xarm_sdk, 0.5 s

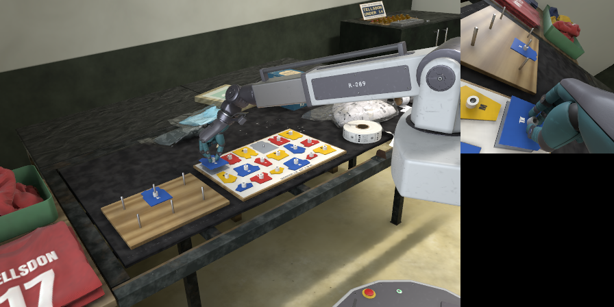R 733 -63 49, 0 0 -100, 74 67 0, 7, tips 15 37 122, 23 61 122, 6 58 123, -8 29 66, -17 31 59. Base. Camera 84 985 662, 43 -79 -44, -89 -45 -8
arm.set_servo_cartesian([732.7, -62.5, 48.7, -179.9, 0.1, 132.2])
arm.set_gripper_position(63)
arm.move_thumb(15.4, 37.2, 121.9)
arm.move_index(23.4, 60.6, 122.5)
arm.move_middle(6.4, 57.5, 123.0)
arm.move_ring(-7.9, 29.1, 66.4)
arm.move_little(-17.0, 30.8, 59.2)
base.move(0.0, 0.0, 0.0)

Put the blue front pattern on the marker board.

arm.set_servo_cartesian([732.3, -63.0, 29.5, -179.9, 0.1, 132.1])
arm.set_gripper_position(40)
arm.move_thumb(15.1, 37.7, 121.5)
arm.move_index(23.5, 60.3, 122.4)
arm.move_middle(6.5, 57.6, 122.5)
arm.move_ring(-8.2, 29.0, 65.6)
arm.move_little(-16.0, 30.8, 59.1)
base.move(0.1, -0.1, 0.0)
